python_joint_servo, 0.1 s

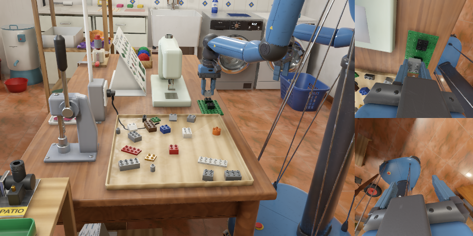R joints 2 -29 121 0 -91 -2, 253 -222 882, 0 0 -100, 0 -100 0, 94. L joints -13 2 86 0 -89 -30, 437 134 840, 0 1 -100, -69 -73 0, 31. Torso joints 805. Base. Camera -331 1268 1353, 58 -69 -43, -76 -65 4
right.servo_j([0.037, -0.513, 2.105, -0.001, -1.592, -0.037])
right.gripper.move(0.094)
left.servo_j([-0.230, 0.038, 1.508, -0.009, -1.553, -0.529])
left.gripper.move(0.031)
torso.move(0.805)
base.move(0.000, 0.000, 0.000)

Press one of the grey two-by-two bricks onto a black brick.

right.servo_j([0.035, -0.514, 2.106, 0.000, -1.592, -0.035])
left.servo_j([-0.300, 0.112, 1.405, 0.000, -1.521, -0.461])
left.gripper.move(0.020)
